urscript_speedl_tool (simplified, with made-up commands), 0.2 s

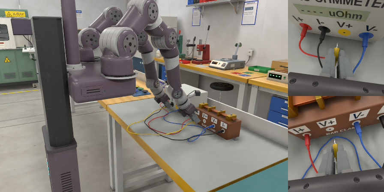R 278 463 1065, 56 79 25, 40 0 -91, 11. L 153 465 1305, 46 76 46, 50 20 -84, 11. Base. Camera 526, 0 30 96, 100 0 0

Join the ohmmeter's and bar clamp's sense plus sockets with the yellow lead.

right: speedl(in_tool([0.027, -0.022, 0.061, 0.12, 0.02, -0.17]), a=5)
right: rq_move(254)
left: speedl(in_tool([0.032, 0.038, 0.060, -0.11, 0.03, 0.18]), a=5)
left: rq_move(254)
set_base([0.000, 0.000, 0.00])
